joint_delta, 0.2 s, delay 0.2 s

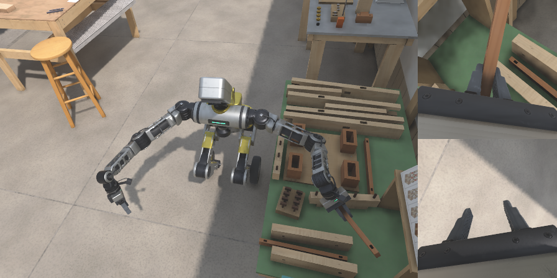R joints 83 36 -55 35 -97 91 -140, 623 -361 163, 21 35 -91, 65 65 40, 59. L joints 68 73 -47 77 39 -86 22, 491 652 238, 32 63 -70, 53 -74 -42, 19. Torso joints 18. Base. Camera 1190 345 1459, -62 -24 -74, -26 96 -10

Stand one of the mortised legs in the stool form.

L500474518442497444607481 B500500500
